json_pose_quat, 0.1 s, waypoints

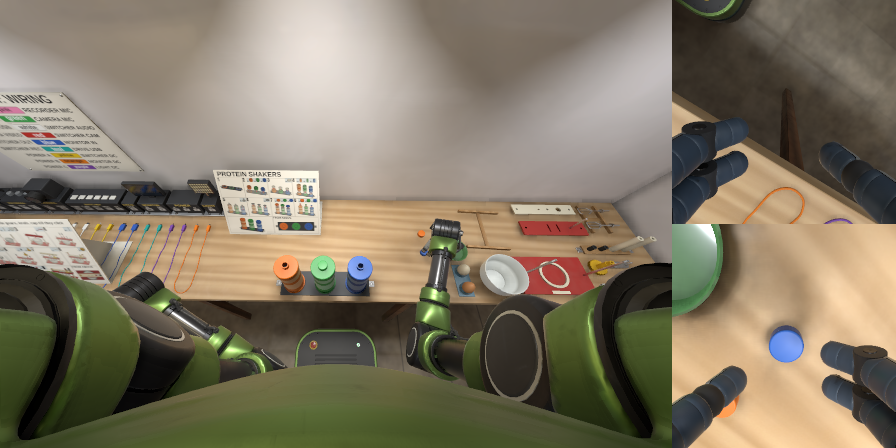R 488 -393 80, 0 0 -100, -74 67 0, 46, tips 0 -32 145, 12 31 147, -12 31 147. L 190 519 170, -1 0 -100, -48 88 0, 43, tips 0 31 145, 12 -30 147, -12 -30 146. Base. Camera 99 0 924, 51 0 -86, 0 -100 0
{"right": {"position": [0.488, -0.393, 0.080], "rotation": [0.000, -0.406, 0.914, 0.000], "gripper": 0.046, "thumb": [0.000, -0.032, 0.145], "index": [0.012, 0.031, 0.147], "middle": [-0.012, 0.031, 0.147]}, "left": {"position": [0.190, 0.519, 0.170], "rotation": [0.003, 0.248, -0.969, 0.001], "gripper": 0.043, "thumb": [0.000, 0.031, 0.145], "index": [0.012, -0.030, 0.147], "middle": [-0.012, -0.030, 0.146]}, "base": [0.000, 0.000, 0.000]}

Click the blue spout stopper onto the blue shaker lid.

{"right": {"position": [0.491, -0.390, 0.047], "rotation": [0.002, -0.405, 0.914, -0.001], "gripper": 0.045, "thumb": [0.000, -0.031, 0.145]}, "left": {"position": [0.190, 0.520, 0.170], "rotation": [0.000, 0.246, -0.969, 0.002], "thumb": [0.000, 0.030, 0.145]}}
